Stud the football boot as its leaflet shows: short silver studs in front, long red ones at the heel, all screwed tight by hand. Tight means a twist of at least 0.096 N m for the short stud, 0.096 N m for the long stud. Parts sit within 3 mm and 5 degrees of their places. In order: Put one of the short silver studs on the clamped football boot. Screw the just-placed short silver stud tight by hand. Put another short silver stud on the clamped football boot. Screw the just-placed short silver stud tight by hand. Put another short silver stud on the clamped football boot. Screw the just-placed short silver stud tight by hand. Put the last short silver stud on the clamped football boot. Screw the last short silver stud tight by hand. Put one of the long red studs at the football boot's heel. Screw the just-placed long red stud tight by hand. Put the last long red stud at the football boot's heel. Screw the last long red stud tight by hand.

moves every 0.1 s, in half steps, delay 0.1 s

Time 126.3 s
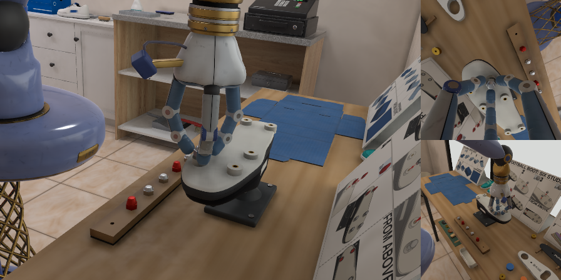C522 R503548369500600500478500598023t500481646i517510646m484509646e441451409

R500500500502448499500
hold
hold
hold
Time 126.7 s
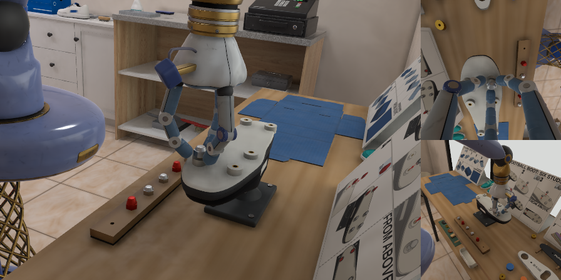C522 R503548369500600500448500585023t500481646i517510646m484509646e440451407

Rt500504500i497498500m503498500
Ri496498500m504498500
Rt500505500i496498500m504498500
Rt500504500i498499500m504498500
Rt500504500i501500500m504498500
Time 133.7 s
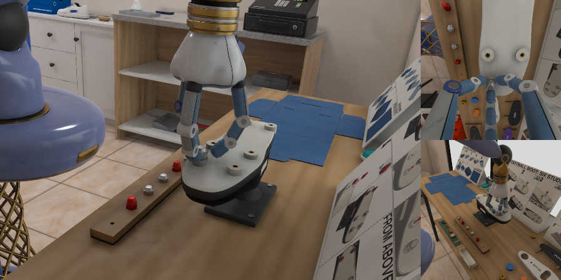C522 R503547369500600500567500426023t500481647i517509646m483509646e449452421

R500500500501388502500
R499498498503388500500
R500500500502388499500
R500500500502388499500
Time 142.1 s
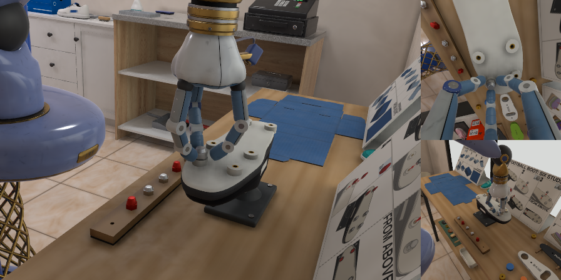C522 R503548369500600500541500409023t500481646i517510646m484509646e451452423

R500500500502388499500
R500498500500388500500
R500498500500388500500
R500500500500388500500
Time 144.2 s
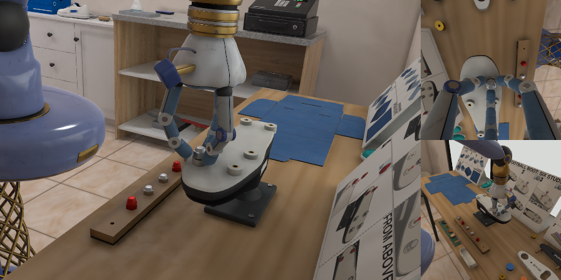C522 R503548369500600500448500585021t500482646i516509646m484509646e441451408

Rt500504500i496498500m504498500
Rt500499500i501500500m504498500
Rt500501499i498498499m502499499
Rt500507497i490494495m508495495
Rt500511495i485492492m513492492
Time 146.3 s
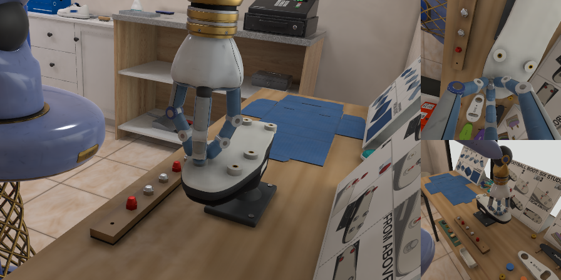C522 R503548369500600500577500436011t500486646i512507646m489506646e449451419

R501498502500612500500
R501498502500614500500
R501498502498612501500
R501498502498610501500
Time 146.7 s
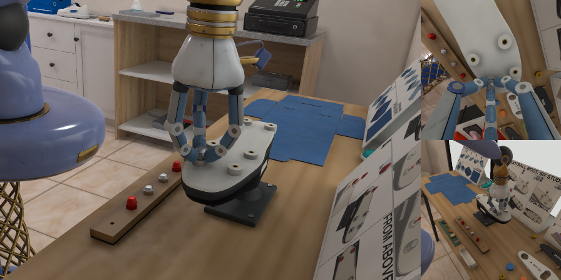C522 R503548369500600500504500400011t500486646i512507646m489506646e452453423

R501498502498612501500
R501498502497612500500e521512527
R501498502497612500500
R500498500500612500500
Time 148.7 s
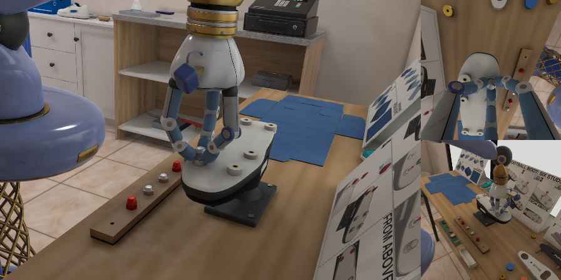C522 R503549369500600500430500571012t500486646i513507646m489507646e466464438

R500498500500516500500
hold
R500498500500502500500
hold
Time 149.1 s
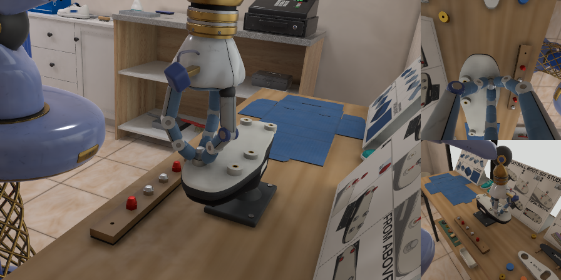C522 R503549369500600500436500577012t500486646i513507646m489507646e467465439

hold
hold
Rt499509496i486494493m511493494
R499496498
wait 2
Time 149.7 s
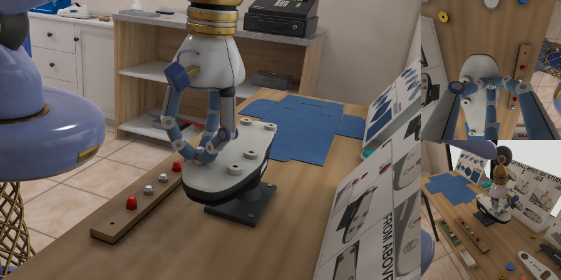C522 R503548369500600500436500577012t500486646i512508646m489507646e467465439

R500496500500508500500
R500496500500516500500
R500496500500520500500t499510495i486492492m513493492
R500496500500522500500t499512494i484491490m515491491
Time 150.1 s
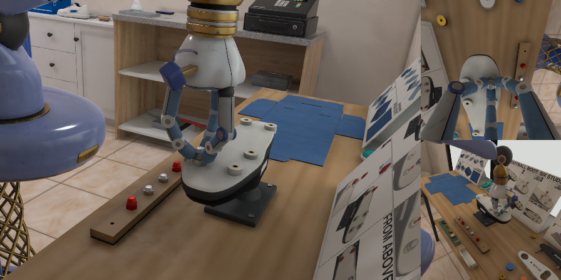C522 R503548369500600500442500582012t500486646i512508646m489507646e467465439

R500498500500522500500t499510495i486492491m513492492e514518512
R500496500500518500500t499509495i487493492m512493493e522526518
R500496500498510501500t499509496
R500498500500504500500t499509496
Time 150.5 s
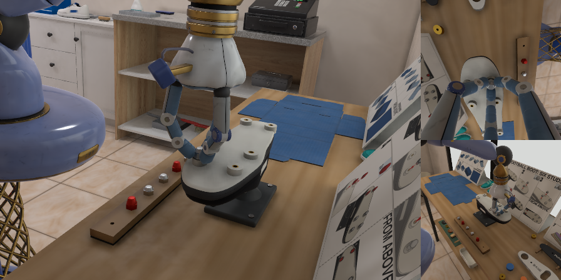C522 R503548369500600500455500589012t500486646i512508646m489507646e470469441

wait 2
R500496500t499505498i493496497m506496497
Rt500499500i499500500m501500500
Ri501500500m499500500
Rt500499500i501501500m499501500
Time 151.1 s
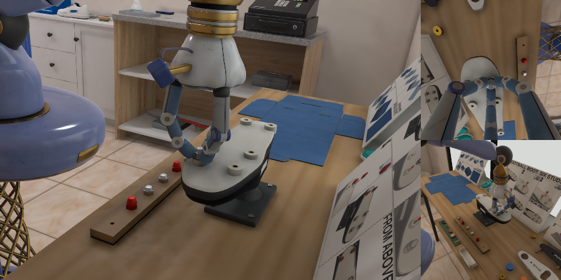C522 R503548369500600500455500590013t500486647i513508647m488507647e471469442

Rt500498499i501501499m498501499
Rt500497499i502501499m498501499
Rt500498500m498501500
Rt500498500m497501500
R500500500500476500500
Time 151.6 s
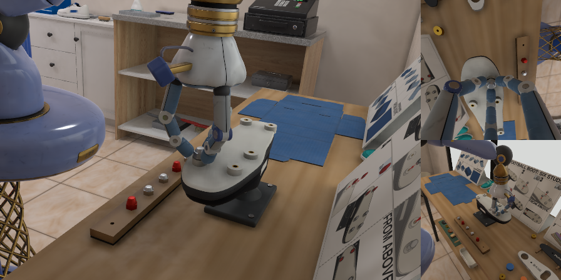C522 R503548369500600500455500590019t500482646i515510646m486509646e471469442

R500498500500434500500t500499500
R499498498500404500500t500499501
R500498500500394500500
R500498500502392499500i501500500e476476483
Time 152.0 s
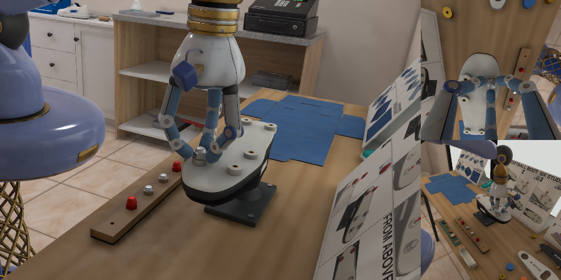C522 R503548369500600500423500564022t500481646i516510646m483509646e468465439

R500496500502394499500
R498498501502394499500
R500498500500392500500
R500500500500394500500
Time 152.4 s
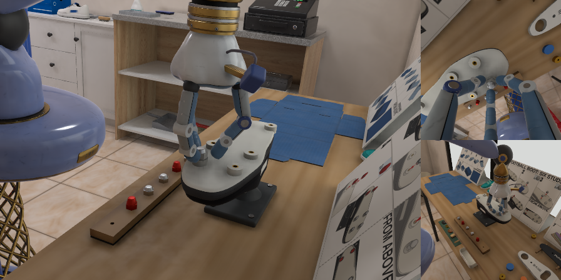C522 R503548369500600500401500489023t500480647i517510646m483509646e463460435

R500500500502394499500
R498500501502394499500
R500500500502394499500
R500502500502394499500
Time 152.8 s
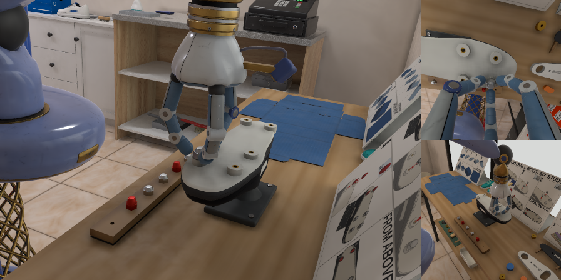C522 R503548369500600500439500421023t500480647i517510646m483509646e458456430

R499502498502394499500e486490483
R500500500500418500500
R500500500500460500500
hold
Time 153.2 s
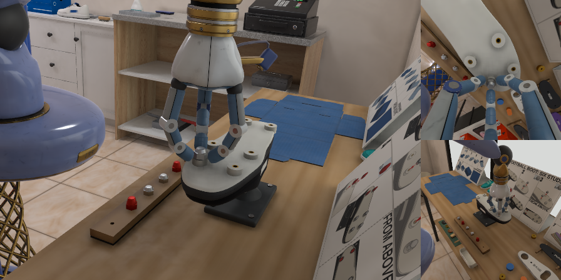C522 R503548369500600500507500400023t500480647i517510646m483509646e454454426

hold
R501500502500500500500
Rt500505500i497498501m504498501
hold
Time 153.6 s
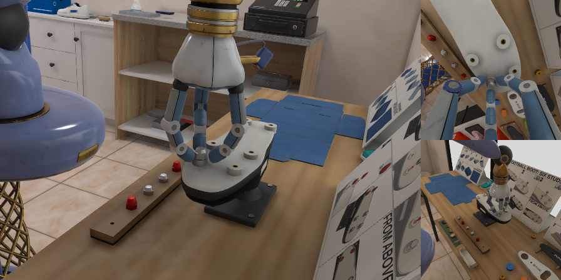C522 R503548369500600500512500401023t500480647i517510646m483509646e454454426

Rt500506500i496498500m504498500
Rt500501499i495497499m501500499
Rt500500499i495497499
Rt500506497i495497497m507495496
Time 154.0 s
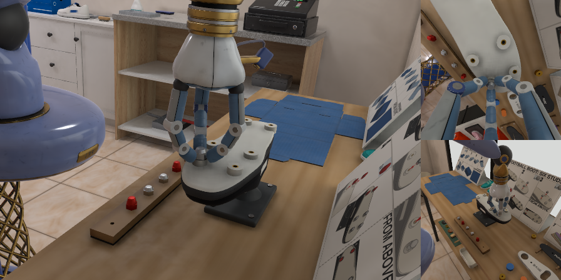C522 R503548369500600500512500401017t500484647i513508647m485509647e454454426

Rt500513495i488493493m515491492
Rt500515494i485492491m518489491
hold
Rm516490491
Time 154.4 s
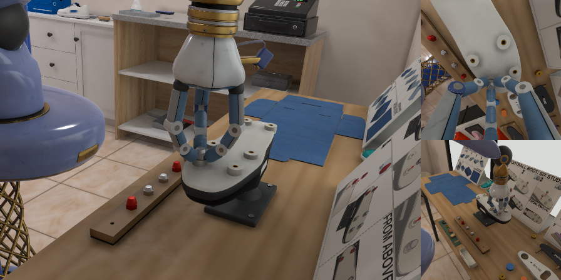C522 R503548369500600500512500401013t500486647i512507646m487508647e454454426

R500498500500504500500i486491491
R500500500500512500500
R500500500500520500500t500513493i486490491m517490490
R500500500500524500500
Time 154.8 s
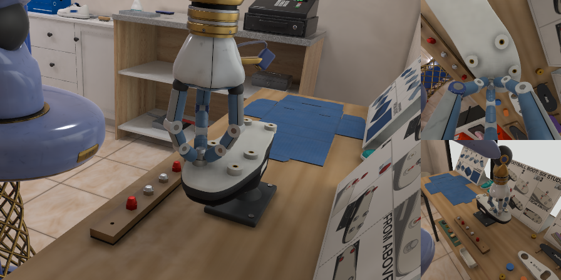C522 R503548369500600500506500400013t500486647i512507646m487507647e454454426

R500500500500526500500t500514493i485490490m518490489
R500500500500528500500
R500500500500528500500i484489490
R500500500500526500500t500514492m519489488
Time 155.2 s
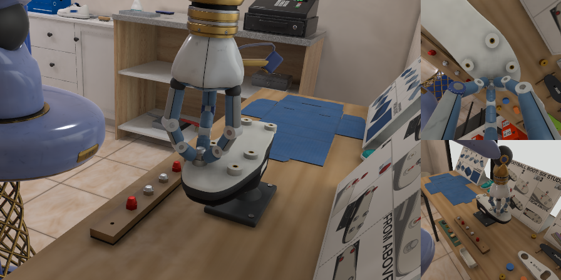C522 R503548369500600500486500401012t500487647i512507646m487507647e455455427

R500500500500522500500
R500498500499520498500
R500498500499518498500
R500500500500516500500
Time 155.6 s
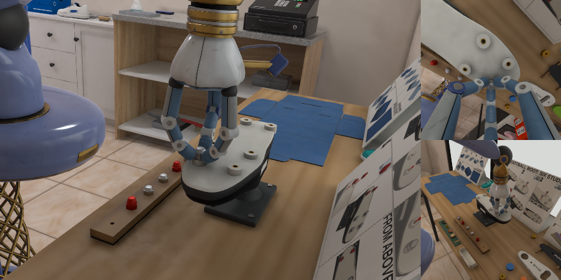C522 R503548369500600500470500405012t500487646i512507646m487507647e456455428

R500500500500512500500
hold
Ri484489489
hold
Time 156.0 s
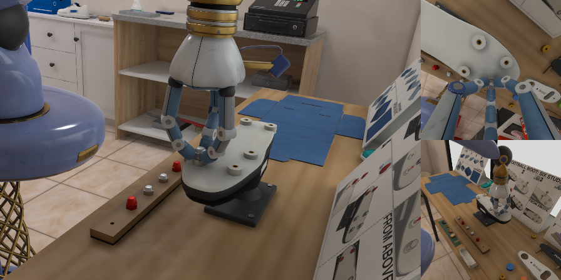C522 R503548369500600500464500407012t500487646i512507646m487507647e456455428

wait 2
R500498500500510500500
R500498500500520500500
R500498500500524500500
R500498500500526500500
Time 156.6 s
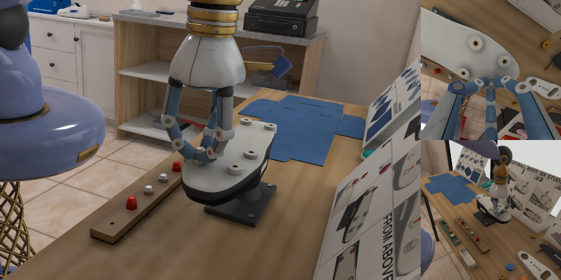C522 R503548369500600500455500411012t500487646i512507646m487507647e457455429

R500500500500526500500
R500498500500524500500
R500498500500522500500
R501498502500518500500
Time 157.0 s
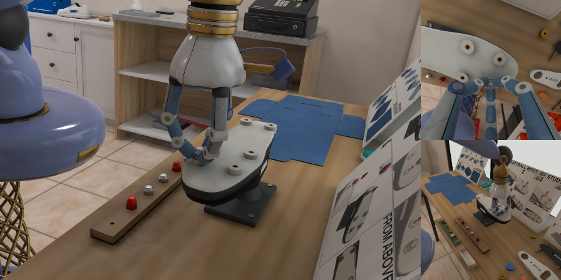C522 R503548369500600500439500421012t500487646i512507646m487507647e458456430

R501498502498510501500
Rt500515492i483488488m520488487
Rt500517491i481487486m522487485
hold
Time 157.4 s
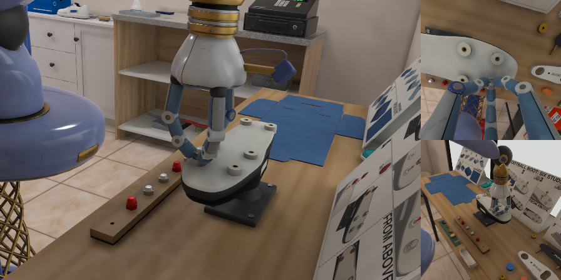C522 R503548369500600500434499425012t500487646i512507646m487508647e458456430

R500498500500502500500
R500498500500510500500
R500498500500518500500
R500498500500524500500
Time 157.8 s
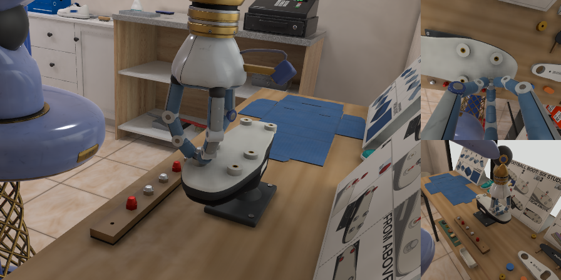C522 R503548369500600500431500428012t500487646i512507646m488508647e459457431

R500498500500528500500
R500498500500526500500
R501498502500524500500
R501498502499522498500
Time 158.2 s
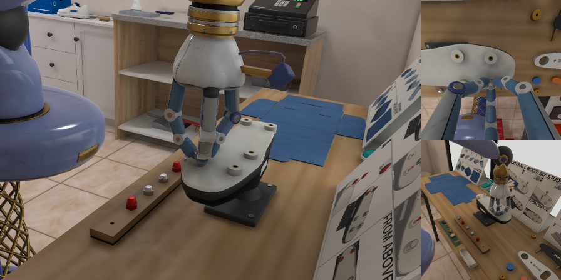C522 R503548369500600500418500443012t500487646i512507646m487507647e460457431

R500498500499518498500
R500498500500510500500
hold
hold
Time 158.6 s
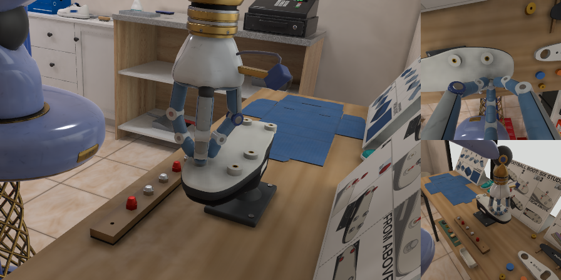C522 R503548369500600500412500452012t500487646i512507646m488508647e460458432

R501498502500510500500e506506508
R501498502500520500500
R501498502500524500500
R500498500500526500500
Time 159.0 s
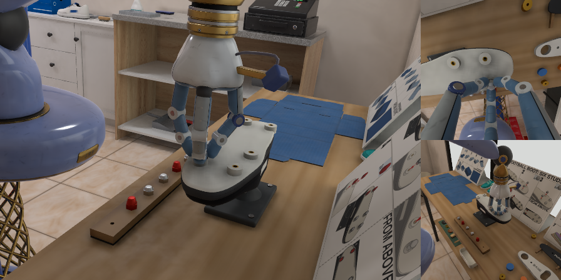C522 R503548369500600500408500460012t500487646i512507646m488508647e461459433

R500498500500526500500
R500498500500524500500
R500498503500522500500
R501498502500520500500
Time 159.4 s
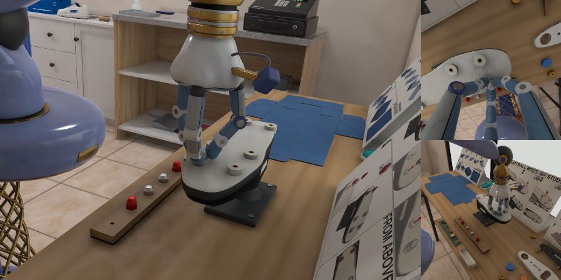C522 R503548369500600500403500478012t500487646i512507646m488508647e462460434

hold
Rm521486485
hold
hold
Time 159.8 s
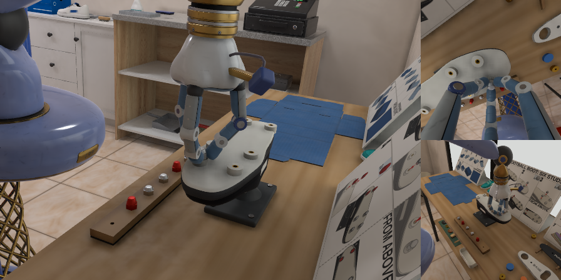C522 R503548369500600500401500485012t500487646i512507646m488508646e463460435

R500498500498510501500
R501498502498520501500
R501498502500526500500
R500498500500526500500t499516492
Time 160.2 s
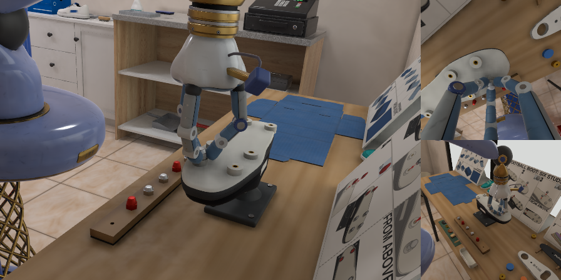C522 R503548369499600500400499494012t500487646i512507646m488507646e463461435

R501498502500526500500
R501498502499524498500
R501498502500522500500
R501498502500518500500
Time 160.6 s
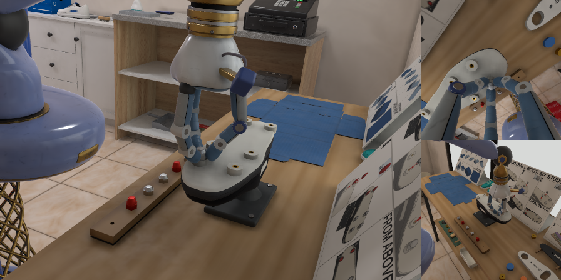C522 R503548369500600500401500513012t500487646i512507646m488507646e464462436

R501498502500510500500
hold
hold
R501498502500510500500
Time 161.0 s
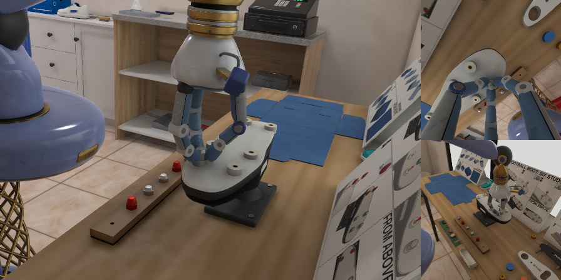C522 R503548369500600500402500519012t500487646i512507646m488507646e465462437

R501498502500520500500
R501498502500524500500
R501498502500526500500
R501498502500526500500
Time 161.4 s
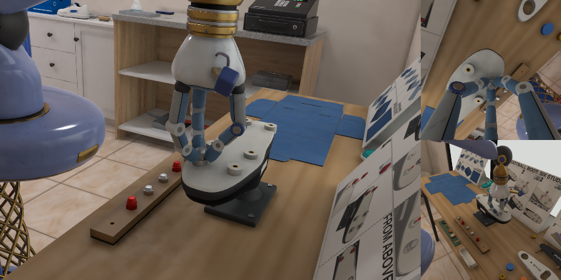C522 R503548369500600500406500533012t500487646i512507646m488507646e465463437

R501498502500524500500
R501498502500522500500
R501498502500518500500
R501498502500510500500
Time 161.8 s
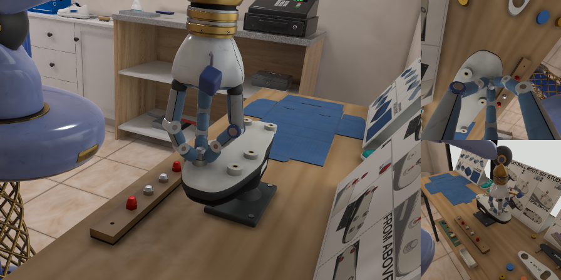C522 R503548369500600500413500549012t500487646i512507646m488507646e466464438

hold
hold
R501498502500510500500
R501498502500520500500
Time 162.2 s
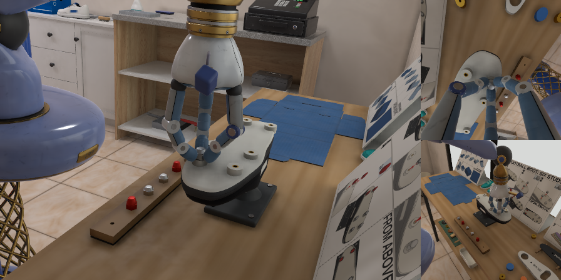C522 R503548369500600500415500553012t500487646i512507646m488507646e467464439

R501498502500524500500
R501498502500526500500m520487486e511512507
R501498502500526500500
R501498502500524500500
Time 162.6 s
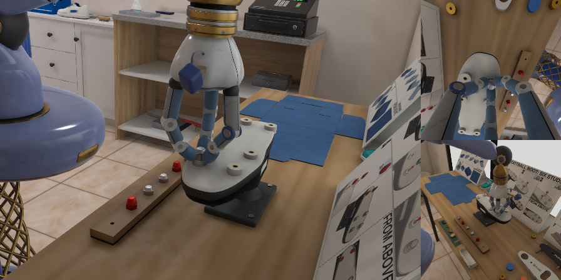C522 R503548369500600500426500567012t500487646i512507646m488507646e468466440

R501498502500522500500
R501498502500518500500
R501498502500510500500
hold
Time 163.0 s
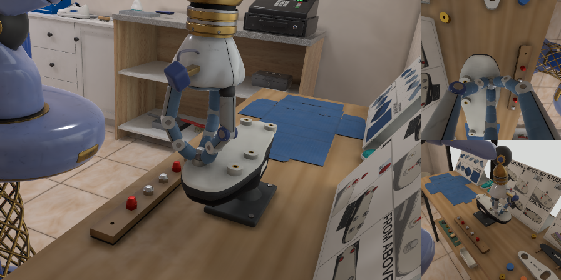C522 R503548369500600499437501577012t500487646i512507646m488507646e469467441

hold
Rt500512494i484490490m515490491
Rt500504498i494496497m505496497
Rt500499500i501500500m499500500
Rt500499500i501500500m499501500
Rt500499500i501501500m498501500
Rt500498499i501501499
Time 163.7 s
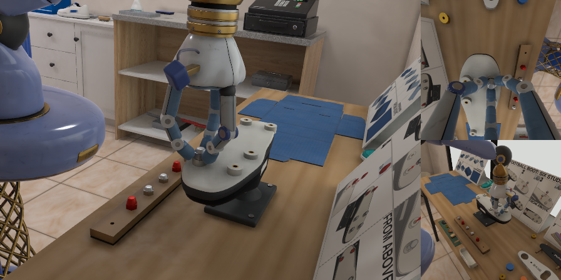C522 R503548369500600499437501578016t500485647i515508647m487508646e469467441

Rt500497500i502501499m497502500
Ri501501499m498501500
hold
Rt500499500
R500500500500494500500t500499500i500500501m499500500
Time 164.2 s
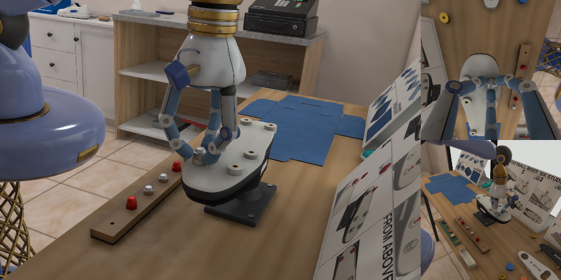C522 R503548369500600499437500578021t500482647i517509646m484509646e469467441

R500498500501460502500
R499498498501422502500t500499500
R499498498502404499500
R498496501502402499500i500501500
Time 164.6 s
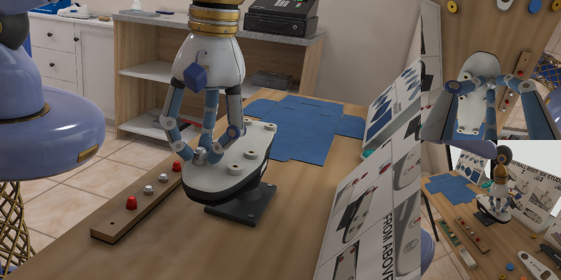C522 R503548369499600500417500556022t500481647i517509647m484509646e468465439

R498496501500402500500
R500498500500402500500e480482485
R500498500502400499500
R500498500502402499500
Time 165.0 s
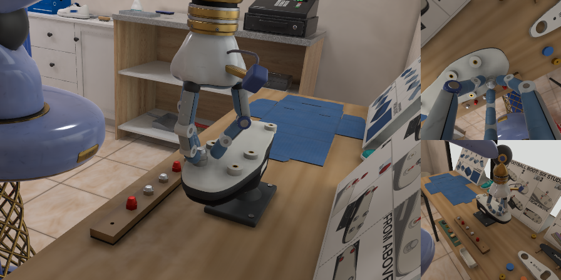C522 R503548369499600500401499486023t500480647i517510647m484509646e463460435

R500500500502402499500
R500502500502402499500
R500502500500400500500
R500500500500402500500
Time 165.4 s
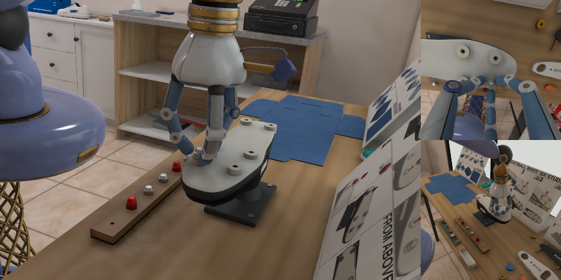C522 R503548369500600500436500423023t500480647i517510647m484509646e458456430

R500500500502402499500
R500502500502408499500e487492484
R499502498500442500500
R500500500500480500500
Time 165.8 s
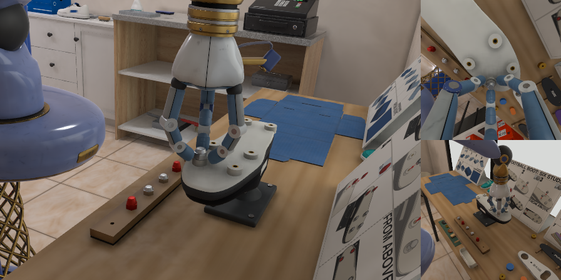C522 R503548369500600500503500400023t500480647i517510647m484509646e454454426

hold
hold
Rt500503500i497498500m502499500
Rt500505500i495497500m504498500
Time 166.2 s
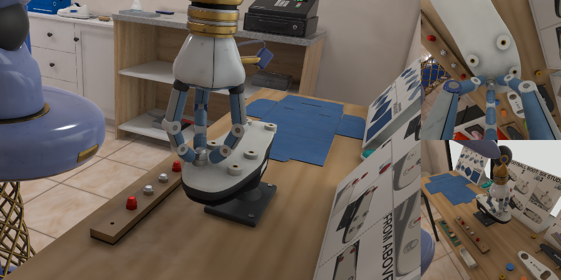C522 R503548369500600500512500401023t500481647i517510647m484509646e454454426

Rt500505500m504498500
Rt500505500i495497500m504498500
Rt500501500i497498500m500501500
Rt500506496i491495495m509495495
Rt500512493i484491489m516491490
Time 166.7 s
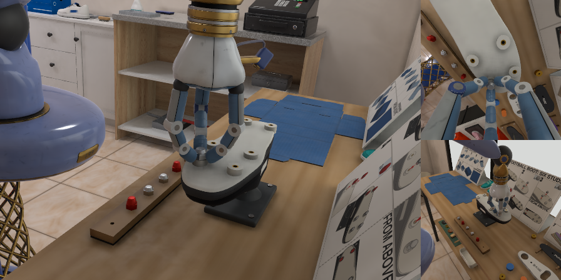C522 R503548369500600500512500401015t500485647i513508648m486508647e454454426

Rm516491490
Ri486491491
Rm515492492
hold
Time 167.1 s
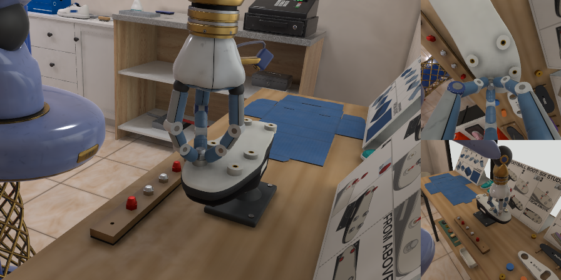C522 R503548369500600500512500401012t500487646i511507646m487507646e454454426

R500498500500508500500
R500498500500516500500
R500498500500522500500
R500498500500526500500
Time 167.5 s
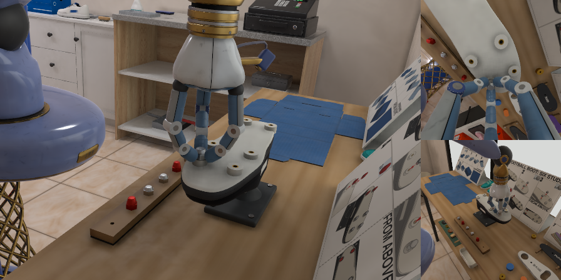C522 R503548369500600500506500400012t500487646i511506646m487508646e454454426

R500498500500528500500
R500498500500526500500i484494491m513490492
R500498500500524500500
R500498500500524500500
